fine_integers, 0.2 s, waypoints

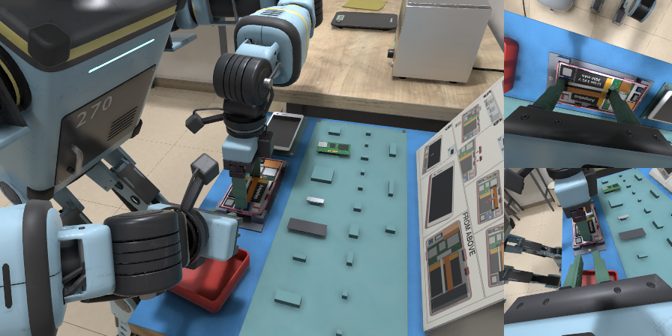R 457 -158 72, -12 80 -58, 99 15 0, 20. L 435 -27 29, -1 0 -100, -19 98 0, 83. Base. Camera 689 -483 468, -38 70 -61, 89 45 -4
45719,-15772,7168,-15100,-17489,-7737,2007,43500,-2679,2944,2988,-31191,-17,8311,0,0,0

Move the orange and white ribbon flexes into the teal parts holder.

45701,-15764,7193,-15100,-17492,-7740,2006,43493,-2318,3144,2715,-31216,-18,7437,-3,8,4
